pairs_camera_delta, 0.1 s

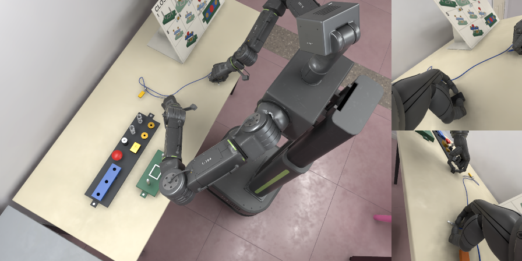R 98 -221 1473, -8 35 93, -99 10 -12, 0, tips 15 30 90, 15 48 91, 5 36 63, -8 34 55, -18 33 50. L -79 -105 1403, 21 17 96, 52 81 -26, 7, tips 15 -25 91, 15 -51 92, 5 -38 52, -9 -36 47, -18 -36 43. Base. Camera 1292, 8 -35 -94

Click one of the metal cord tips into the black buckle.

R: position x=+0 y=+0 z=+1 thumb thumb_x=+0 thumb_y=+3 thumb_z=+0 index index_x=+1 index_y=-4 index_z=+0 middle middle_x=+0 middle_y=+0 middle_z=+0 ring ring_x=+0 ring_y=+0 ring_z=-1 little little_x=+0 little_y=+0 little_z=-1 | L: position x=+0 y=+0 z=+0 grip=+2 thumb thumb_x=+0 thumb_y=+2 thumb_z=+0 index index_x=+0 index_y=-2 index_z=+0 middle middle_x=+0 middle_y=+0 middle_z=+0 ring ring_x=+0 ring_y=+1 ring_z=+1 little little_x=+0 little_y=+0 little_z=+0 | base forward=+0 left=+0 turn_left=+0.0
